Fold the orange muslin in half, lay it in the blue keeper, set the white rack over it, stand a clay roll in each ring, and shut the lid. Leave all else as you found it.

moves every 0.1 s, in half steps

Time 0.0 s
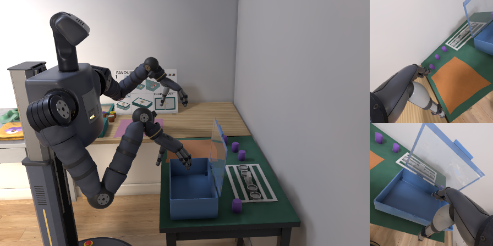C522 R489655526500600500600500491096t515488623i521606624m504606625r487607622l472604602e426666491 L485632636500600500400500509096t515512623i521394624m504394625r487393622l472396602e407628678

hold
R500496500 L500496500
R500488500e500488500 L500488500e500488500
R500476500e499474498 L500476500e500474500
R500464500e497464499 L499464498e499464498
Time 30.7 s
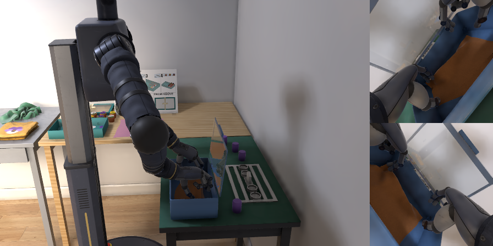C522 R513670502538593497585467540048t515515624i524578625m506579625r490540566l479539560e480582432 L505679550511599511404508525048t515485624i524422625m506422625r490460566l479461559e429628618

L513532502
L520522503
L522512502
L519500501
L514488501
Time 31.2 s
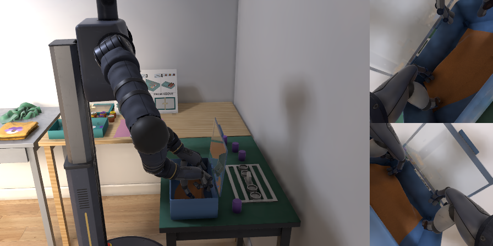C522 R514670502538593497585467540048t515515624i524578625m506579625r490540566l479539560e480582432 L509684550510599512403507525048t515485624i524422625m506422625r490460566l479461559e433628616

L505466502
L496446500
L491442500501500502500
L491450500
L495470498e505498504
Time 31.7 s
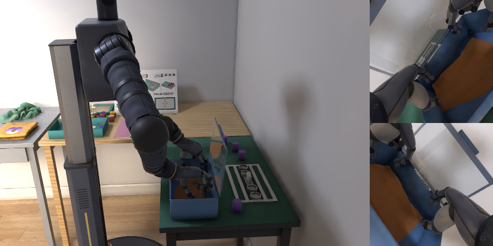C522 R514670502538593497585467540048t515515624i524578625m506579625r490540566l479539560e480582432 L509672551510599512403507525048t515485624i524422625m506422625r490460566l479461559e432628617

hold
hold
L501500502
R500496500 L501494502t500496500i500504500m500504500
R497484504 L498472505497498499500i500502500m500502500r500500499
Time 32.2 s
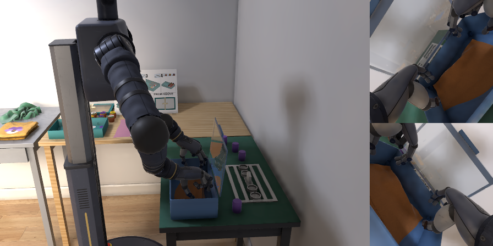C522 R514670502537593497585467540048t515515624i524578625m506579625r490540566l479539560e480581432 L509670551510599512403506525047t515484624i524422625m506423625r490460566l479461559e433628617

R495472507499502498500 L493452516496498497500t500492499i499504500m500504499r500500498l500500499
R487470514497504499500 L482444542492494498500t500499500i500501500m500501500r500501500l500500501
R480476518494508501500 L476448571483490498500t500496500i500503500m500503500r500500499l500500499
R479480512493510504500 L491462590476490502500t500501500i500501500m500501500r500500501l500500501
R482482496492510509500 L515476595474490508500t500496500i500502500m500502500r500499500l500501500e490478588
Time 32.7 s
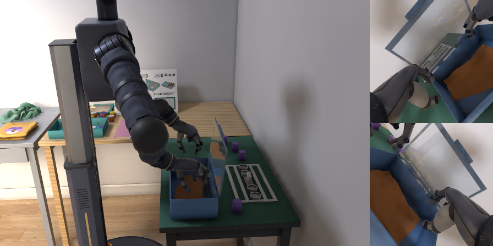C522 R510664505536593492588469536048t515515624i524578625m506579625r490540566l479539560e480582432 L505657564510599500402510518037t515479624i524427625m506427625r490460565l479461559e426626630

R492478470493506516500 L550484584474492515500t500501500i500501500m501500500r500500501l500500501
R505472447497502520500 L577486564474496519500i500500501m500499500
R512466431500498525500 L596490540473498522500i500499500m500499500
R515464425503492526500 L602494523473500522500
R517464424507486524500 L603500504475502521500
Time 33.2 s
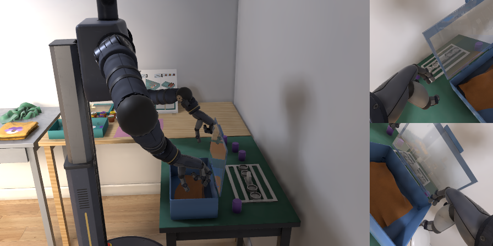C522 R510656491518598490592487537048t515515625i524578625m506579625r490540566l479539560e473562423 L525654578493597476401496514038t515479624i524427625m506427625r490460566l479461560e441621642

R520466425508484523500 L600508490476502518500
R524472429507484521500 L596514471477498513500
R529480438508484518500 L591520458482494508500
R534488446508486514500 L582524447485490502500
R536494454505488509500 L576526439486486496500
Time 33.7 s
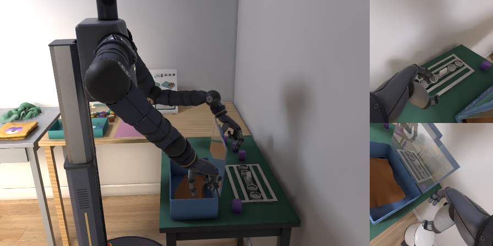C522 R516650473501600497587500550048t515515624i524578625m506579625r490540566l479539560e461543418 L550658569484589458402488513038t515479624i524426625m506427625r490460566l479461560e463618630

R539502464503490505500 L567530432488482491500
R542506472502494503500 L560538432493480488500
R539510480503496501500 L549548436497480486500e521496431
R532512484502496499500 L538554442498482488500e523490451
R520512491 L521552460499488489500e521488472
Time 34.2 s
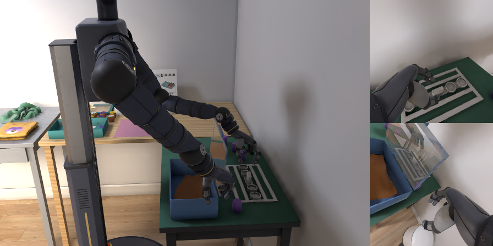C522 R526652466499600500583501555048t515515624i524578625m506579625r490540566l479539560e465544419 L566669552499587450400497497038t515479624i524426625m506427625r490460566l479461560e471616613

R510508497 L508542482e515490487
R504502500 L500526496501498497500e507496496
Le502500499
hold
hold
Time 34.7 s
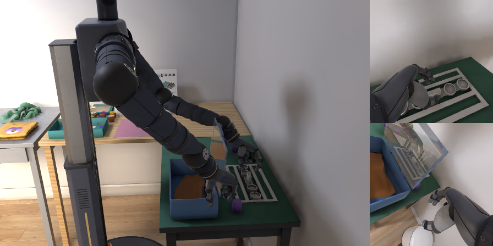C522 R528653465499600500583501555048t515515625i524578625m506579625r490540566l479539560e466546419 L568674550502587450400500494038t515479624i524426625m506427625r490460566l479461560e474615611

L499514498t500497500i500504500m500504500e505496502
L499526498t500496500i500505500e512492505
L498532501t500496500i500505500m500504500e515488503
L498532501t500497500i500505500m500504500e516488500
L498528501t500497500i500505500m500504500e514490497
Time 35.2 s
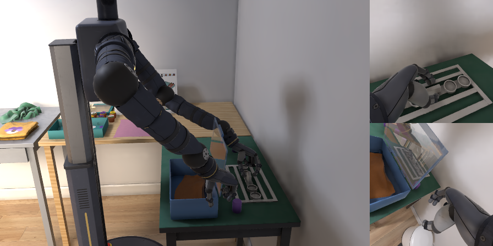C522 R528653465499600500583501555048t515515624i524578625m506579625r490540566l479539560e466546419 L567681549502587450400500495028t515475624i524432625m506431625r490460566l479461560e477613611

L500520500t500497500i500505500m500504500e511492496
Lt500497500i500505500m500504500e505496497
L500502500t500497500i500505500m500504500
Lt500496500i500505500m500504500
Li500505500m500504500
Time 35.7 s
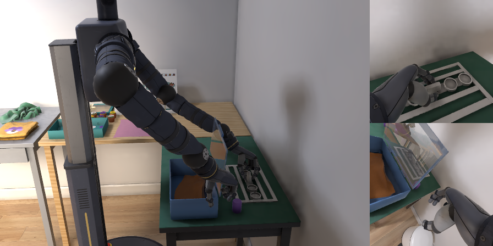C522 R528653465499600500583501555048t515515624i524578625m506579625r490540566l479539560e466546419 L567683549502587450400500494017t515471624i524440625m506438625r490460566l479461560e478612611

Lt500496500i500505500m500505500
Lt500496500i500500499m500505500
Lt499496500i500499499m500505500
Lt499500500i500501500m501500500
L500496500t500495498i499505499m500502498r500500499l500500499
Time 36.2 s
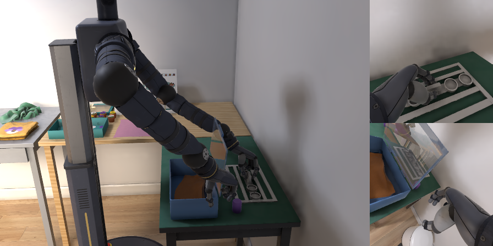C522 R528653465499600500583501555048t515515625i524578625m506579625r490540566l479539560e466546419 L567683549502587450400500494010t515467625i524441625m506442626r490460566l479461560e478612611

L500480500t501489496i498508498m499505497r500500497l500500497e501498518
L501460502t502485495i498509497m499508496l501500497e503496533
L507438508r500500497e506492543
L510422513500502500500r500500497l501499498
L515408519500504500500m500506497l501500498
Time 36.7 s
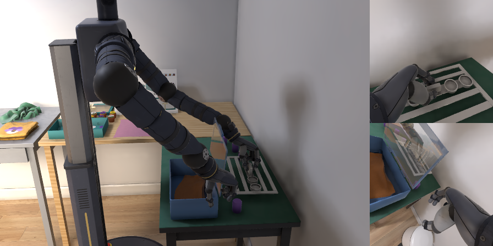C522 R528653465499600500583501555048t515515624i524578625m506579625r490540566l479539560e466546419 L569671551502587450400500495007t515466624i523444625m506444625r490460562l479460556e479610619

L518398524498506501500r500500497l500500498
L519394526498506501500r500500497l500500498
L517392527500506500500e524464546
L512392525500506500500r500499497l500499498e526460545
L507392524500506500500
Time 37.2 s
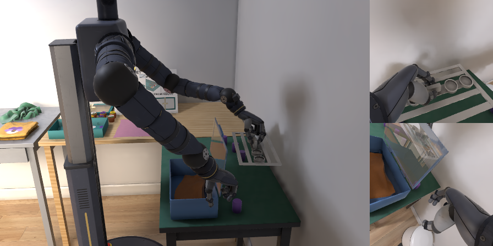C522 R528653465499600500583501555048t515515625i524578625m506579625r490540566l479539560e466546419 L573643557500587450400500500007t515466624i523444625m507444625r490460558l479460553e484602631

L499392519500506500500
L489392513498506501500r499499499l500499499
L473396506
L459402496
L439412486t503486496r500498499l500500499e504482523
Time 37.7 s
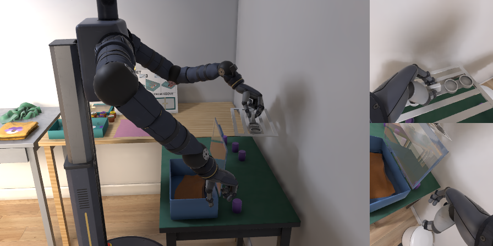C522 R528653465499600500583501555048t515515624i524578625m506579625r490540566l479539560e466546419 L568615560499586450400500503007t515466624i523444625m507444625r490459557l478458552e488595640

L424426476
L413442468501498502500
L408454462
L403468458500498500500
L399480456500498500500
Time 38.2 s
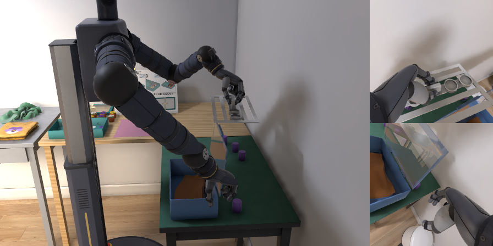C522 R528653465499600500583501555048t515515624i524578625m506579625r490540566l479539560e466546419 L545600552500587450400500501007t515466624i523444625m507444625r490457556l478459551e487595641

L399490456e494518478
L399500456499498503500e494520473
L399512456e490526469
L402522456e485532465
L407540458500500500500e477538467
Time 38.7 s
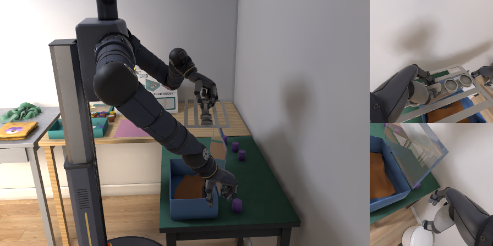C522 R528653465499600500583501555048t515515624i524578625m506579625r490540566l479539560e466546419 L518601540500586450400500499007t515466624i523444625m507444625r490457556l478459551e484602634

L417556459e467542470
L437574462500498500500e459542480
L457588465e455538489
L479600471501498502500e457534497
L495604475501496502500e459528500
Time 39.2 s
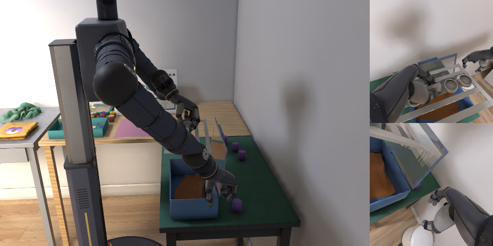C522 R528653465499600500583501555048t515515624i524578625m506579625r490540566l479539560e466546419 L503622531501587450400500498007t515466624i523444625m507444625r490457556l478459551e473613629

L507606480500496500500e463522503
L512606484500496500500
L515604489
L512596493
L508576498499498498500
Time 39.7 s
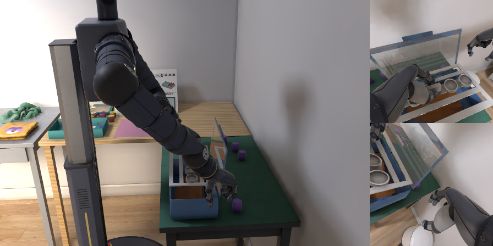C522 R528653465499600500583501555048t515515625i524578625m506579625r490540566l479539560e466546419 L506651526502587450400499495007t515466624i523444625m507444624r490457556l478459551e464618628

L504552500
L503526501
hold
hold
hold
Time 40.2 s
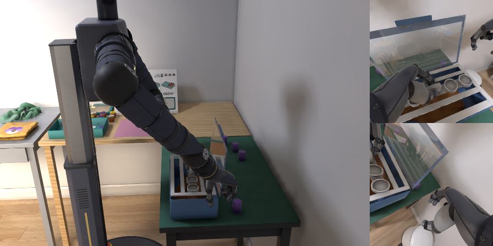C522 R528653465499600500583501555048t515515625i524578625m506579625r490540566l479539560e466546419 L506658526503587450400500494007t515466624i523444625m507444624r490457556l478459551e461620628

L500498500
hold
L500502500497498499500
L501506502495498498500
L501510502
L501514502
L500514500
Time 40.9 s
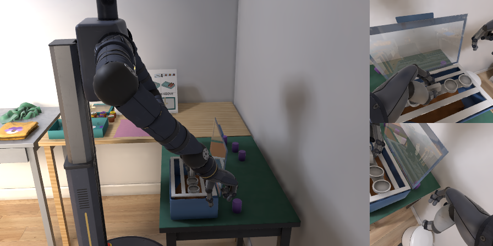C522 R528653465499600500583501555048t515515624i524578625m506579625r490540566l479539560e466546419 L507660526504585448400500493007t515466624i523444625m507444624r490457556l478459551e459620628

L498514501
L498514501t503485495m499505498
L498516501
hold
L500502500
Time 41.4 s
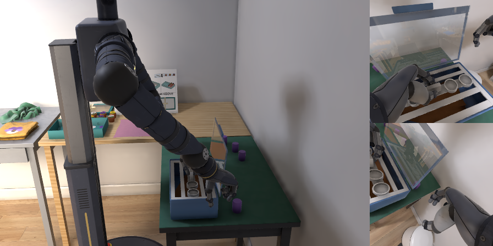C522 R528653465499600500583501555048t515515624i524578625m506579625r490540566l479539560e466546419 L506664526504585448400500493007t515466624i523444625m506443625r490457556l478459551e458621628

hold
hold
L500516500501500497500
L500536500503500496500e494506494
L498548501e493506492
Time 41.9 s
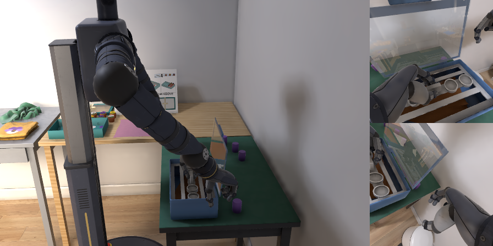C522 R528653465499600500583501555048t515515624i524578625m506579625r490540566l479539560e466546419 L507669526505586449400502493007t515466624i523444625m506443625r490457556l478459551e457621627

L500546500e492506491
L498540501e491504492
L498528501e493504492
L498514501e496502497
Le499500498
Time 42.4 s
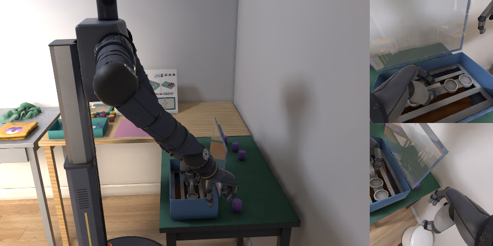C522 R528653465499600500583501555048t515515624i524578625m506579625r490540566l479539560e466546419 L507677526505586449400502493007t515466624i523444625m506443625r490457556l478459551e456623625

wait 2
Rt500497500i500504501m500503500 Lt502489496i499505498m500504498
Lt501496499i500502499m500501499
Ri500503500 L500498500t500501500i500499500m500499500
Lt500502500i500498500m500498500
Lt500503500i500497500m500497500
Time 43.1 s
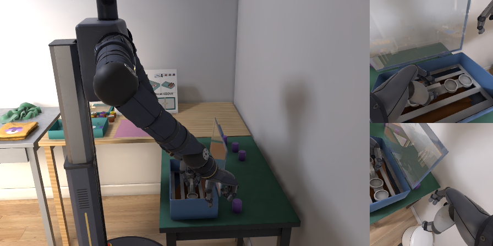C522 R528653465499600500583501555054t515512624i524582625m506581625r490540566l479539560e466546419 L507677526505586449400502493011t515468624i524442626m506442625r490457556l478459551e456622625

Lt500504500i500496500m500496500
Lt500512500i500487500m500487500r500502504l500501504
L501496502t500519500i500480500m500481500r500501504l500501503
L501482502i500482500m500482500r500502507l501502506
L500464504t500509500i500489500r500501504l501500503
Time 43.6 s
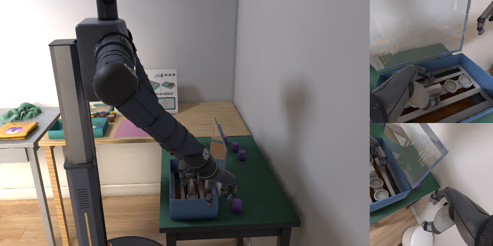C522 R528653465499600500583501555055t515512624i524582625m506581625r490540566l479539560e466546419 L507675526505586449400502493048t515485624i524422626m506423625r490459560l478460555e456622626

R500498500499496498500 L497448515502498499500r500500503l500500503e508492523
R499498503497492499500 L494440533503498498500r500500502l500500502e508488539
R501500506494486501500 L491446562505500497500r500500502e500482562
R505504509491480500500 L492458587507502496500r500500502e491476581
R508508509491476500500 L492470601509502495500r500500502l501500501e484470589
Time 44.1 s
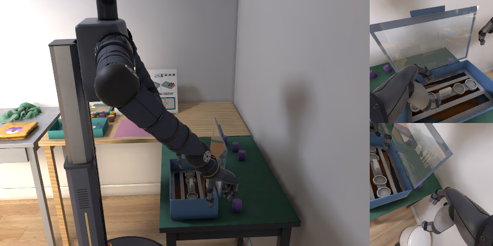C522 R528653466500600496578503563055t515512624i524582625m506581625r490540566l479539560e467547419 L505661539507588452400505493055t515488624i524418626m506418625r490459565l478461558e456618639

R509510508493474499500 L495480606509500495500r500501501e484464589
R513512507493474499500 L504488605511500496500e485456587
R516514505495476498500 L512494603512502498500e487452579
R524518502496478500500 L526498600514504501500e496448571
R529522502496480500500 L541504597515504503500e507446561
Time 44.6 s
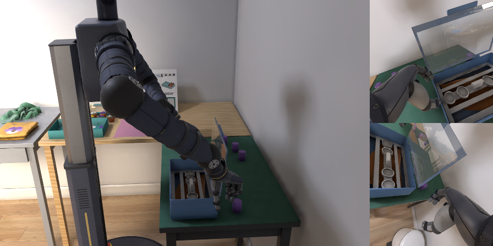C522 R532657467501600490562507578055t515512624i524582625m506581625r490540566l479539560e469554420 L508658567509592462400508495055t515488624i524418626m506418625r490460566l479460559e453606661

R536524503498482501500 L555508590517504502500e518446547
R541528507501484502500 L565512583518506504500
R544530517503486501500 L571514577519508505500
R546528525503486501500e530556524 L578516573519508505500
R542526534501484502500e535554529 L580516572518508504500
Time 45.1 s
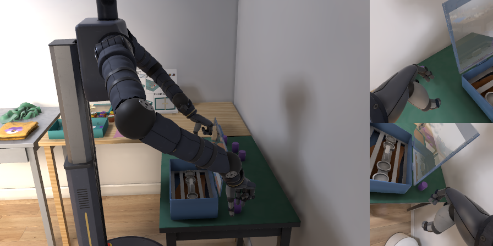C522 R543664471501600491549507587055t515512624i524582625m506581625r490540566l479539560e475569425 L525662590504597478400505503055t515488624i524418626m506418625r490460566l479460559e460594670

R539524545503484501500e537552532 L580514569518506504500
R533520555504482503500 L580512569517506502500
R523514561504478503500 L583510566515506503500
R510506568505474502500 L583508566515506503500e547466490
R499504572507472501500 L582508564513506502500e547468485
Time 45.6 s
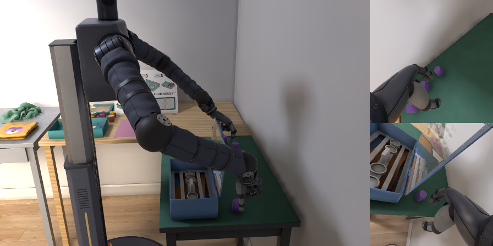C522 R551669486500600495531504595055t515512624i524582625m506581625r490540566l479539560e484581434 L548665609500600493400501509055t515488624i524418626m506418625r490460566l479460559e472585669

R489508570507472501500 L578518562512504500500e543480478
R483514564505472502500 L567530554510502501500e539492471
R488522544504480503500 L545538535e527506471
R493526520 L521538518503500498500e514514476
R496518505500498500500 L503526505e504514486
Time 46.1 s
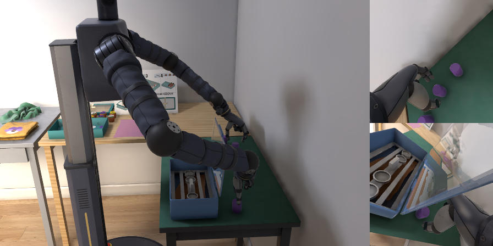C522 R548673500499600499512501599055t515512624i524582625m506581625r490540566l479539560e488588441 L563674621499600499401499512055t515488624i524418626m506418625r490460566l479460559e481584662

R497506502 Le500506496
L499498498500500500500
L500500500
hold
R502504499t500505500i500496500m500496500 L500502500t500495500i500504500m500504500
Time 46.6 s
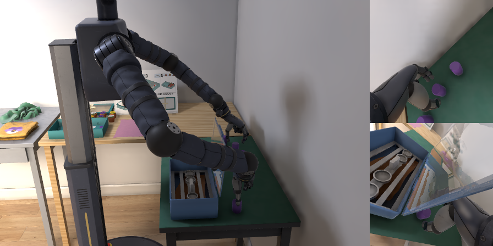C522 R548674500500600499512501599055t515512624i524582625m506581625r490540566l479539560e488589441 L563675621500600500401500512055t515488624i524418626m506418625r490460566l479460559e481584661

R500518500t500506500i500495500m500495500 L499516498i500505500m500505500
R498532501i500495500m500495500 L499530498t500495500i500505500
R498536501t500504500i500495500m500495500 L500536500t500496500i500505500m500505500
R500532500t500504500i500495500m500495500 L500532500t500496500i500505500m500504500
R500518500t500504500i500495500m500495500 L500520500t500496500i500506500m500504500
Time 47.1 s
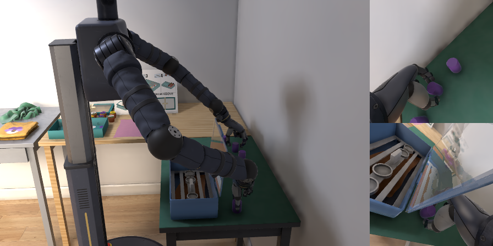C522 R548681500500600499512501599040t515519625i524574625m506574625r490540566l479539560e489593445 L563681621499600500401500512041t515481624i524426626m506426625r490460566l479460559e481588657

R500506500t500504500i500496500m500495500 Lt500496500i500506500m500504500
Rt500504500i500496500m500495500 Lt500496500i500506500m500504500
Rt500505500i500496500m500495500 Lt500496500i500506500m500504500
Rt500505500i500496500m500495500 Lt500496500i500506500m500504500
Rt500501500i500501500m501500500 Lt500501500i500501499m500504500
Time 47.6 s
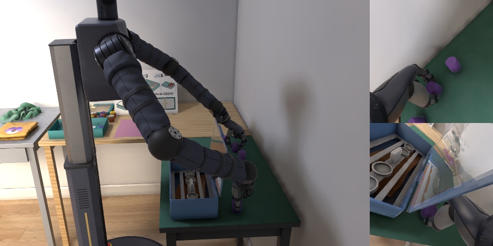C522 R548682500500600499512501599029t515524625i524569625m506568626r490540566l479539560e489593445 L563682621500600500401500512030t515477625i524433626m506432625r490460566l479460559e481589657

Rt500507498i500498499m500498498r500500499l500500499 Lm500504500
Rt501513497i499495499m500495498r500500497l500500497 Lt500499500i499503499m500499500
Rt501516495i499492498m499492497 Lt501491498i499506499m500501499
Rt501515496r500500497l501500497e490512503 Lt501486498i499508499m500503499r500500497l500500497
Ri499491498m500491497r500500497l501501498e482526508 Lt501489498i499506499
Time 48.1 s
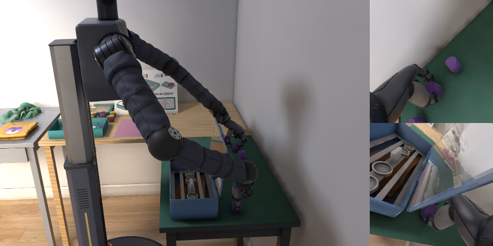C522 R548682500500600499512501599027t515526624i524569625m506568625r490540563l479539557e488594445 L563682621500600500401500512028t515477624i524434626m506433625r490460565l479460558e481589657

Rl501501498e477532513 Lt501489498i499507499m500504499r500500497
Rr500500497l500500498e477532515 Lt501488497i499508498r500500497l501499498
Ri499492498l500500498e478532517 Ll501499498
Rr500501497l500500498e479532519 Lm500505498r500500497l500499498
Re478534522 Lr500500497l500500498
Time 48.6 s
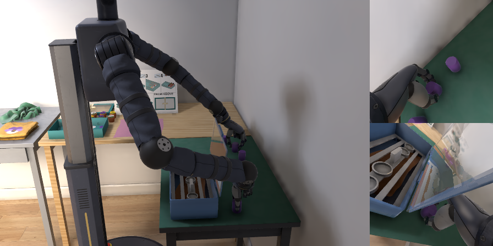C522 R548682500500600499512501599027t515526624i524568625m506567625r490540559l479540553e482603450 L563682621500600500401500512027t515476624i524434626m506433625r490460560l479459554e481589657

Rr500501498l500501498e478534526 Lt501487497l500500498
Re479532528 Li499509497r500499498l500499498
R500484500500500500500e486518515 L500486500t502486497r500499498l500499498
R499466498r500501499l500501499 L499466498
R502448483500504500500 L493452495r500499499
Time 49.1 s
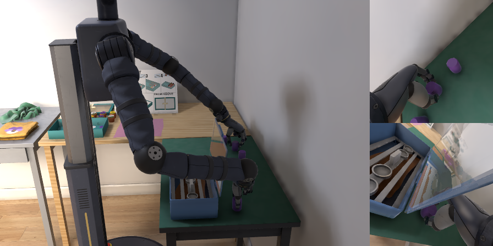C522 R548679500500600500512500599027t515526624i524568625m506567625r490541557l478541551e477608453 L563679620500600500401500512027t515476624i525435625m506434625r490459557l478458551e481587659

R497438463500510500500 L480450486t502485497i498509498
R495432438500516500500r499501499 L469454474r499498499
R494430421500520500500 L458464466m500505498
R494432412500522500500 L450476459t502485496i498510497m500506498
R493436410500524500500 L446482457t502484496e483502514
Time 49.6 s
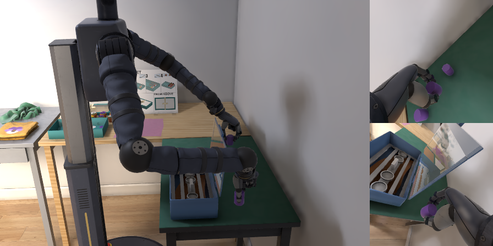C522 R547661483500600499526501596027t515526624i524568625m506567625r490542556l478542551e469598439 L554668613500600500401500512027t515476624i524434626m506434625r490458556l478458551e476585666

R492434413501522502500 L441486453e484504512
R491430415501520502500 L435486449e482510508
R487426432500518500500 L427482440e483516503
R480424452500514500500 L421480432e485518497
R467432477500510500500e457464476 L417478430500502500500e489522492
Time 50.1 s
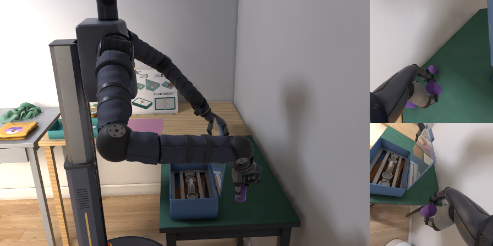C522 R543642463500600500543500590027t515526624i524568625m506567625r490542556l478542551e459582426 L535664599500600500401500512027t515476624i524434626m506434625r490458556l478458551e471588667

R452448504498510501500e445486487 L416478428e492524486
R430478526499516503500 L421480430501502502500e498526480
R414502539501522502500 L429478432500504500500e504526475
R407526548500528500500 L438480434
R411536555500532500500 L448480435
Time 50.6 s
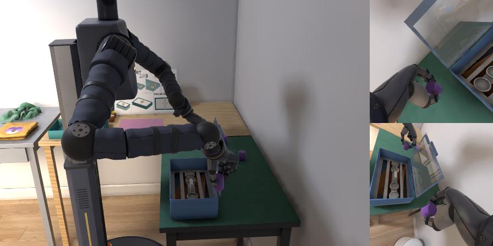C522 R524638470500600500558500581027t515526624i524568625m506567625r490542556l478542551e437584427 L515658580501600500401501514027t515476624i524435626m506434625r490458556l478458551e470595661

R424542561500534500500 L458484434499502503500
R438548569498536501500e424546552 L468488431
R454554574500538500500e435564569 L475498427
R467560576500538500500e442576588 L481508426e521530431
R476572567500532500500e454574597 L484530435e513528438
